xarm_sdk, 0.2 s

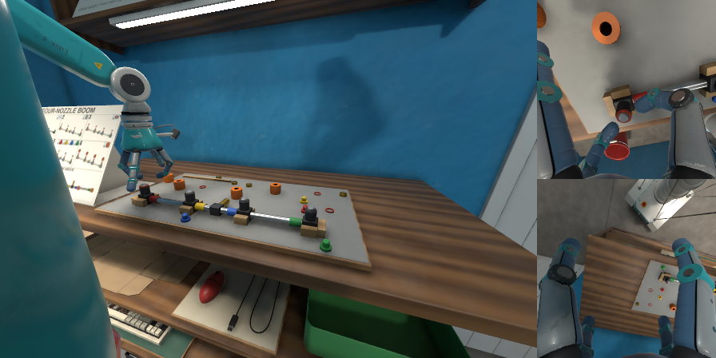R 417 -22 361, 0 0 -100, 0 100 0, 126, tips 0 -73 123, 72 0 123, 0 72 123, -72 0 123. L 215 600 80, 0 1 -100, 86 -51 0, 30, tips 0 22 111, 96 0 109, 0 -22 111, -95 0 110. Base. Head 47 19. Camera 139 68 230, 64 69 -32, 73 -68 0
right.set_servo_cartesian([416.6, -21.6, 360.6, 179.9, -0.1, -179.9])
right.set_gripper_position(850)
right.move_thumb(0.0, -72.6, 123.2)
right.move_index(72.4, 0.0, 123.3)
right.move_middle(0.0, 72.4, 123.3)
right.move_ring(-72.4, 0.0, 123.3)
left.set_servo_cartesian([215.2, 599.7, 80.3, -179.9, -0.4, 59.0])
left.set_gripper_position(202)
left.move_thumb(0.0, 21.8, 111.4)
left.move_index(95.8, 0.0, 108.8)
left.move_middle(0.0, -21.7, 110.9)
left.move_ring(-94.5, 0.0, 110.1)
base.move(0.0, 0.0, 0.0)
head.move(47.0, 19.0)

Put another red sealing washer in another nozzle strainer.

right.set_servo_cartesian([417.8, -21.1, 360.1, 180.0, -0.1, -179.9])
left.set_servo_cartesian([256.8, 602.7, 81.0, -179.8, -0.4, 66.5])
left.set_gripper_position(206)
left.move_thumb(0.0, 21.4, 111.3)
left.move_index(96.7, 0.0, 107.8)
left.move_middle(0.0, -21.8, 110.8)
left.move_ring(-96.8, 0.0, 107.9)
